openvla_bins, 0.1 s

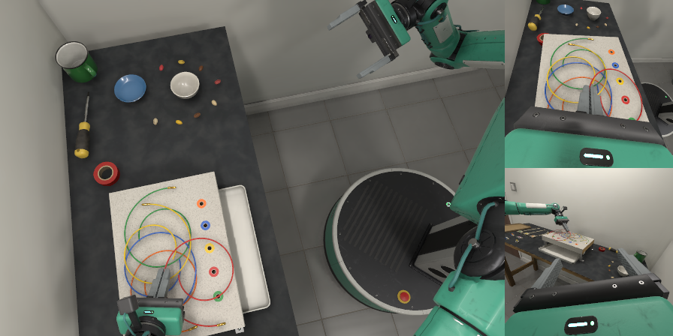R 205 -253 796, -83 55 -11, -54 -84 -7, 110. L -182 222 768, 2 -52 86, 100 2 -1, 1. Camera 1746, 0 -32 -95

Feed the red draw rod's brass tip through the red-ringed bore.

128 128 128 128 128 128 255 128 128 128 128 128 128 0
